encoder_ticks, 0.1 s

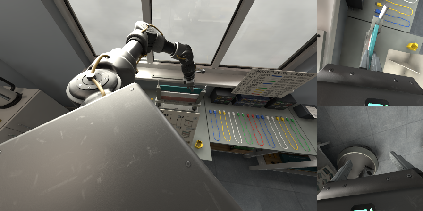R joints 14 48 -117 81 7 -31 149, 59 -402 654, 0 0 -100, -71 -71 1, 110. L joints 84 49 -109 85 -45 1 -96, 605 353 1013, 27 -25 -93, -67 -74 0, 8. Torso joints 924. Base. Head 55 57. Camera 91 58 1607, 32 45 -83, 82 -58 0
2207,2595,717,2968,2131,1690,3742,110,3008,2604,805,3014,1539,2055,956,8,924,0,0,2048,2672,2692

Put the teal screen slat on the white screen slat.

2206,2595,717,2968,2131,1691,3742,110,2987,2604,805,3006,1562,2050,946,0,924,0,0,2048,2672,2692
